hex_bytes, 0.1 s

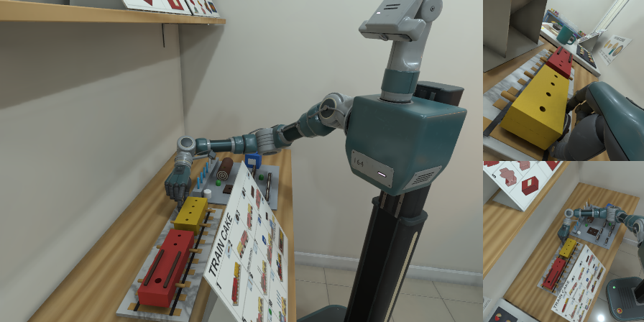R -184 568 831, 3 94 -35, -11 -35 -93, 28, tips 15 18 124, 14 77 125, 6 45 63, -10 42 56, -22 41 51. Base. Camera 615, 1 43 90, 100 -3 0

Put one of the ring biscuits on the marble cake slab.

800800800800800800AD17FF7F08007FE813801800800800800800800800800800800800800
